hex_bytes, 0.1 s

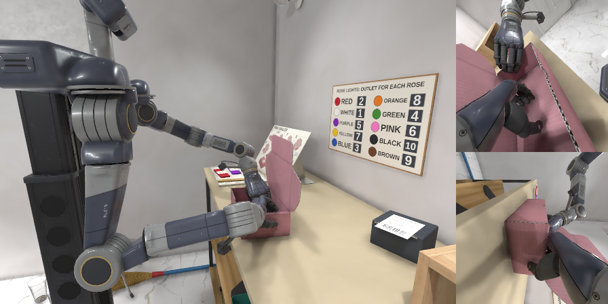R 130 366 648, 73 58 35, -30 -18 94, 3, tips 11 41 122, 20 59 123, 3 60 124, -13 61 122, -27 61 109. L 93 396 788, 9 100 2, -25 0 97, 48, tips 15 -15 124, 20 -79 125, 4 -78 125, -13 -78 121, -27 -80 109. Base. Camera 414, 0 21 98, 100 2 0

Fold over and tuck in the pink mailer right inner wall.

80D7FE803800800800FFF8008008008008008008008008008008008008008008008058007FC800800800804800800800800800800800800800800800800800800800800800800
